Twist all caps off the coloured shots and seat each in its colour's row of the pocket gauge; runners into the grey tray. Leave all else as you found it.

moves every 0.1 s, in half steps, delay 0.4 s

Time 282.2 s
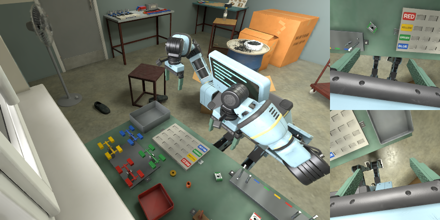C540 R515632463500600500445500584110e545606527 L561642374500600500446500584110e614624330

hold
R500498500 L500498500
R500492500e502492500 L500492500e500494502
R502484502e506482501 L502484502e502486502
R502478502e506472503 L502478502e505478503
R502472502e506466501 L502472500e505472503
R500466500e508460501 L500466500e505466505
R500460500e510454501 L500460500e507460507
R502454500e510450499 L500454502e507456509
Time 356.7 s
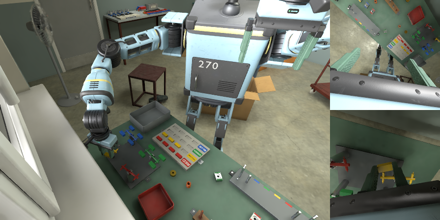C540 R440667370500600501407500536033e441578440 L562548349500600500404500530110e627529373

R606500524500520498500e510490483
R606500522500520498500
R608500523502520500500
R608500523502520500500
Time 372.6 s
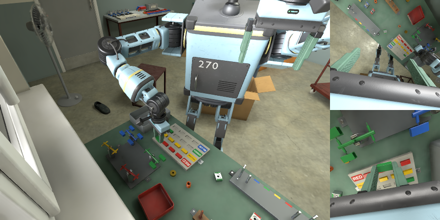C540 R498665394500600501442499581033e443575436 L562548349500600500404500529110e627529373

R547544546500496500500e528544480
R528548530e521542489
R514540514e512530496
R503526504e506518499
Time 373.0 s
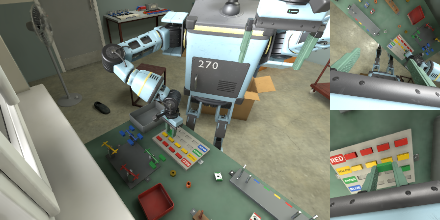C540 R513672409500600501434499575033e448582431 L562548349500600500404500530110e627529373

R500512500
hold
hold
hold
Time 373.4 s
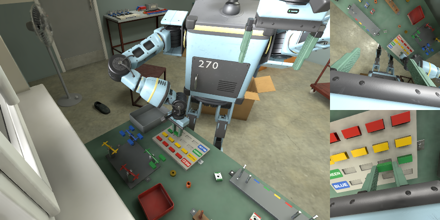C540 R520681416500600501433499574033e453591428 L562548349500600500404500530110e627529373

R500502500
R500504500500498500500
R498506500
R498508498
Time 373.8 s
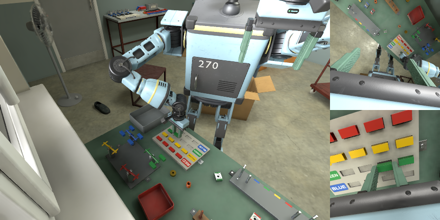C540 R520683416500600501433500574033e453592428 L562548349500600500404500530110e627529373

R498510498
R500508500
R500504500
R500502500
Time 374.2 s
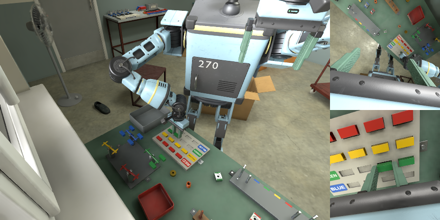C540 R520684416500600501432500574033e453592428 L562548349500600500404500530110e627529373

hold
hold
R500502500500500500510
R500502500500500500505
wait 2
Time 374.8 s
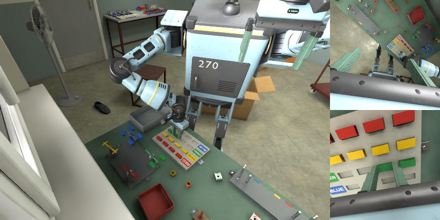C540 R520685416500600500432500574033e453593428 L562548349500600500404500530110e627529373

R500490498
R499474494
R491460475
R479452446e489452495
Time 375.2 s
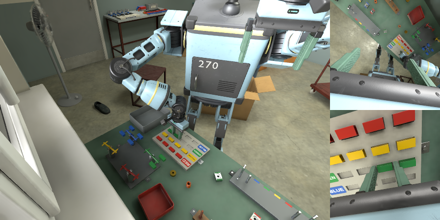C540 R520686416500600500432500574038e453593428 L562548349500600500404500530110e627529373

R467452424500500500509e491446495
R464454412e494452497
R461458410e497462494
R461460410e501468492
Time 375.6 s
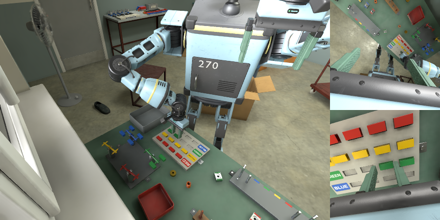C540 R519681414500600500432500574038e452590428 L562548349500600500404500530110e627529373

R461460410e505474491
R463460410500498498500e509476489
R467474420
R470488429500500500500
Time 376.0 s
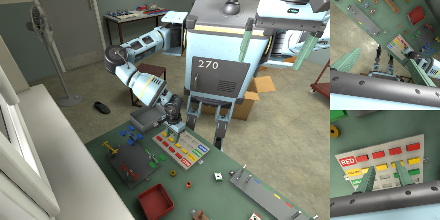C540 R512671396500600500432500574047e451580427 L562548349500600500404500530110e627529373

R477502449
R488514473
R497514492
R500506498
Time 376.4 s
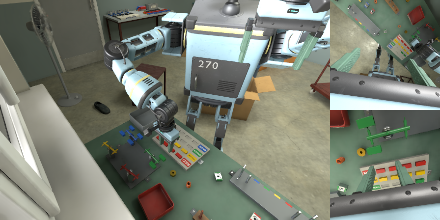C540 R504663377501600501432500573047e452575425 L562548349500600500404500530110e627529373

R500502500
hold
hold
R500514500
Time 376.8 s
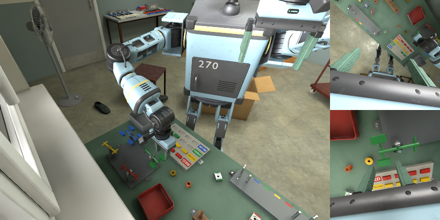C540 R501665370500600501432500573047e455577422 L562548349500600500404500530110e627529373

R500524500500498500500
R500524500
R498516498
hold
hold
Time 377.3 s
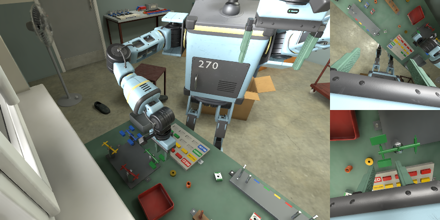C540 R501666370500600501432500573047e455578422 L562548349500600500404500530110e627529373

R502500500500500500460
R502500500500500500460
R500500500500500500461
hold
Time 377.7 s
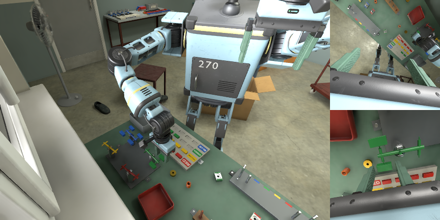C540 R501670370500600501431500573047e456580422 L562548349500600500404500530110e627529373

R500500500500504500500
R500500500500524500500e502496498
R500500500500544500500
R500500502502554500500
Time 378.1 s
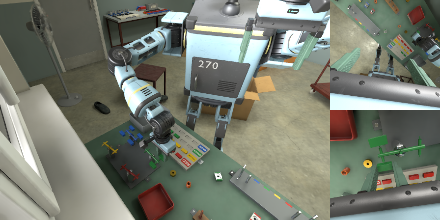C540 R501670370500600501431500573033e456580422 L562548349500600500404500530110e627529373

R501502504502554500500
R500502502500534500500
hold
hold
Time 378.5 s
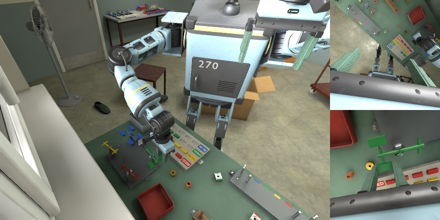C540 R501670369500600500444500583033e456580422 L562548349500600500404500530110e627529373

hold
R503490504500496500500
R510480511500492500500
R521468523500484500500e494474503
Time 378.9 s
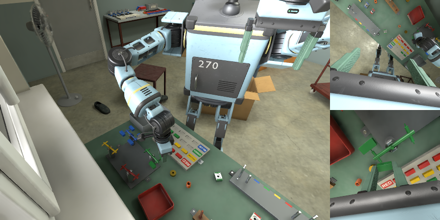C540 R501670369500600500467500594033e456581422 L562548349500600500404500530110e627529373

R532468540500480500500e493472505
R547488560500476500500e495486505
R557518579502474500500e502508500
R564534584502474500500e509518493
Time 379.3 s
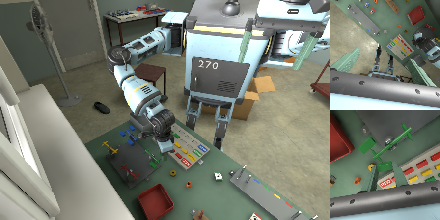C540 R502668371500600500464500593033e455579423 L562548349500600500404500530110e627529373

R564536584500476500500e514524488
R562536584500478500500e520528485
R559538579500480500500e524534483
R547544562500488500500e526540486
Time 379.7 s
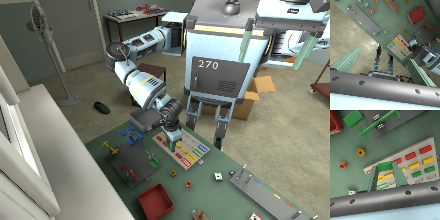C540 R511666383500600500449500586033e454577423 L562548349500600500404500530110e627529373

R532550542500494500500e523542491
R515542520
R503532508
hold
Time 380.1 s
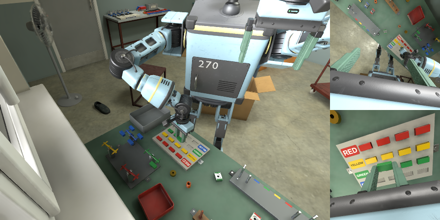C540 R524673401500600500435500576033e458583420 L562548349500600500404500530110e627529373

R500504500
hold
hold
R500504500
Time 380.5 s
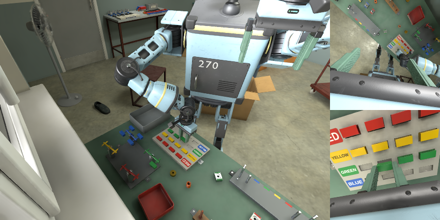C540 R529682407500600500433500574033e462590419 L562548349500600500404500530110e627529373

R500506502
R498508500
R498508498
R500510498
R500508500
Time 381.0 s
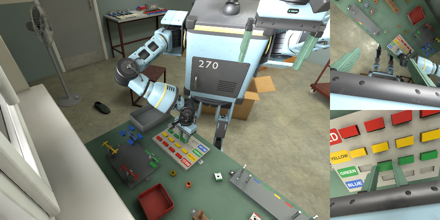C540 R529683407500600500433500574033e462591419 L562548349500600500404500530110e627529373

R500506500
hold
hold
R500500500
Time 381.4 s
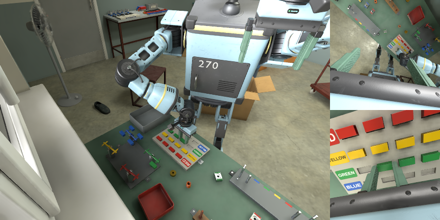C540 R528685407500600500433500574033e462592419 L562548349500600500404500530110e627529373

hold
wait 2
R500500500500500500510
R500500500500500500505
hold
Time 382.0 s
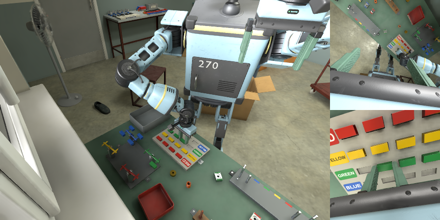C540 R529685407500600500433500574033e462592419 L562548349500600500404500530110e627529373

hold
R500494500
R497482496
R488466486
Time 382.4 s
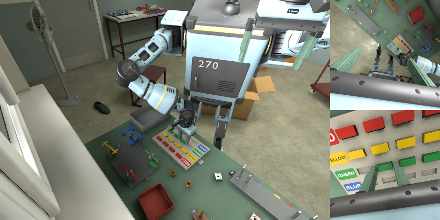C540 R529685407500600500433500574038e462592419 L562548349500600500404500530110e627529373

R469454462
R452450442502498500509e473448512
R442452429e473448512
R439454426e478456513
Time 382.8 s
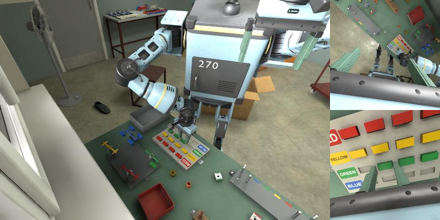C540 R528683406500600500433500574038e462591419 L562548349500600500404500530110e627529373

R440456428e482464513
R439456426e485468510
R439466426500498500500e491480507
R437474422e498488502
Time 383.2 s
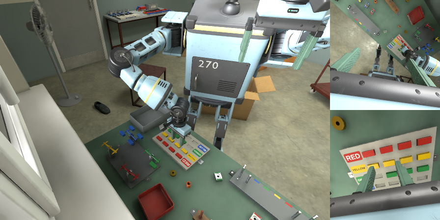C540 R517672393500600501432499574047e457581421 L562548349500600500404500530110e627529373

R437484422e504496497
R440498428e509506491
R449506438e513510488
R461506453
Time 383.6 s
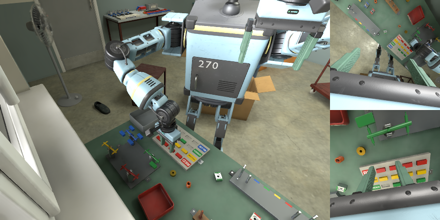C540 R504664377500600501432500573047e453575424 L562548349500600500404500529110e627529373

R478510475
R493514491
R497510496
hold
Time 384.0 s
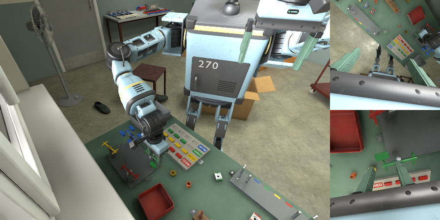C540 R492663362500600501432499573047e455576422 L562548349500600500404500529110e627529373

R500500500
hold
R500504500500498500500
R502514500500492500500
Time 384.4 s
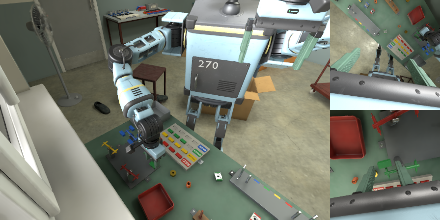C540 R490665360500600501432499573047e457578421 L562548349500600500404500530110e627529373

R504522501500490500500
R502518502500492500500
R502512502
R502506500
hold
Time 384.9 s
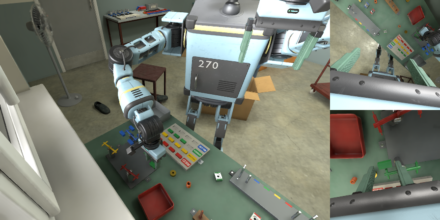C540 R491667360500600501429499570047e457578421 L562548349500600500404500530110e627529373

hold
R500500500500500500460
R500500500500500500460
R500500500500500500460
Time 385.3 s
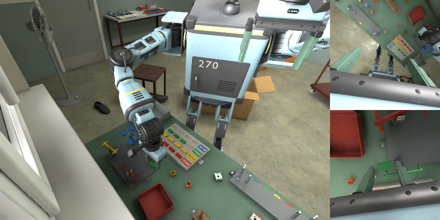C540 R491670360500600501427499569047e458580420 L562548349500600500404500530110e627529373

R500500500500500500466
hold
hold
R500500500500492500500
R500500500500470500500
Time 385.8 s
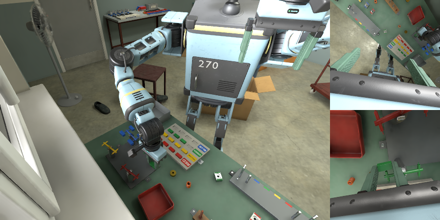C540 R491670360500600501427499569033e458580420 L562548349500600500404500530110e627529373

R500500500500452500500
R496500499498444500500e500494500
R496500499498450500500
R498502500500474500500
hold
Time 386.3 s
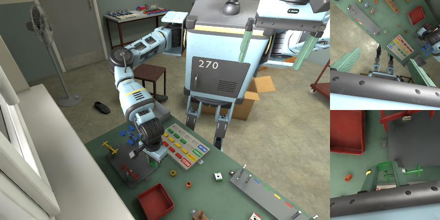C540 R492670360501600501418500558033e458580420 L562548349500600500404500530110e627529373

hold
R500502500500500500500
R500498498
R495490495500504500500
